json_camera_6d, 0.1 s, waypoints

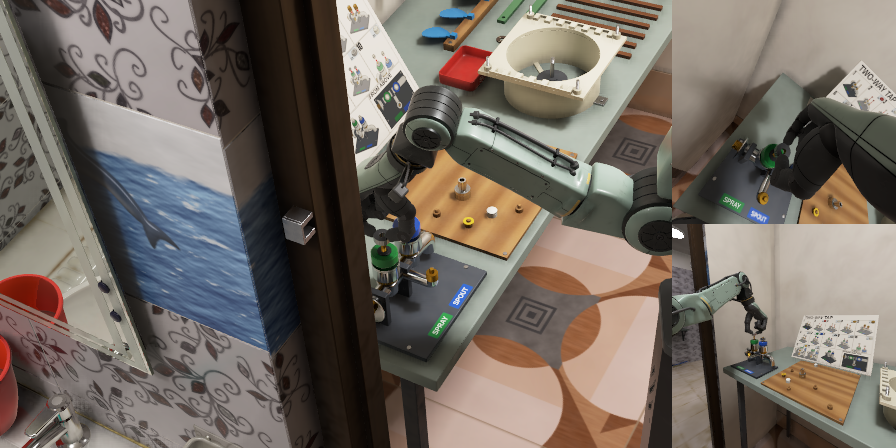R 72 20 1710, 23 76 61, -82 -19 54, 9, tips 22 35 129, 24 74 130, 8 53 80, -13 50 72. Camera 1347, -10 -72 -68
{"arm": {"position": [0.072, 0.020, 1.710], "rotation": [-0.527, 0.624, -0.578, -0.819, -0.190, 0.541], "gripper": 0.009, "thumb": [0.022, 0.035, 0.129], "index": [0.024, 0.074, 0.130], "middle": [0.008, 0.053, 0.080], "ring": [-0.013, 0.050, 0.072]}}

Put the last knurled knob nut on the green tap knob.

{"arm": {"position": [0.072, 0.023, 1.713], "rotation": [-0.517, 0.627, -0.583, -0.824, -0.179, 0.537], "gripper": 0.007, "thumb": [0.022, 0.037, 0.128], "index": [0.024, 0.071, 0.129], "middle": [0.008, 0.053, 0.081], "ring": [-0.013, 0.050, 0.071]}}
